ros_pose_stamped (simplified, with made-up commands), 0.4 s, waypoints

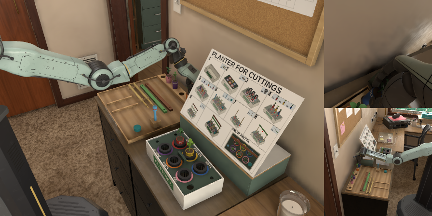R 446 -681 860, -2 -5 -100, -44 -90 5, 23, tips 20 35 148, 30 76 150, 8 78 150, -13 49 74. Base. Camera -651 -656 1604, 79 10 -60, 11 -99 -2
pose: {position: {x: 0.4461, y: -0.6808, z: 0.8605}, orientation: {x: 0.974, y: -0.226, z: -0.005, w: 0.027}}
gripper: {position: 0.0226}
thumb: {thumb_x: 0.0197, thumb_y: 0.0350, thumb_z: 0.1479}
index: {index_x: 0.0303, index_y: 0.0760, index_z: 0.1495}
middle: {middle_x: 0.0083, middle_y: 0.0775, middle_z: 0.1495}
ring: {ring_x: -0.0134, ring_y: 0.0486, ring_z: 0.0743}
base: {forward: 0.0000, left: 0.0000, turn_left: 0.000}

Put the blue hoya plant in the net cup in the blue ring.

pose: {position: {x: 0.4222, y: -0.6416, z: 0.8996}, orientation: {x: 0.974, y: -0.226, z: -0.009, w: 0.027}}
gripper: {position: 0.0081}
thumb: {thumb_x: 0.0197, thumb_y: 0.0418, thumb_z: 0.1470}
index: {index_x: 0.0297, index_y: 0.0729, index_z: 0.1489}
middle: {middle_x: 0.0082, middle_y: 0.0731, middle_z: 0.1482}
ring: {ring_x: -0.0134, ring_y: 0.0499, ring_z: 0.0693}
base: {forward: 0.0004, left: 0.0000, turn_left: 0.000}
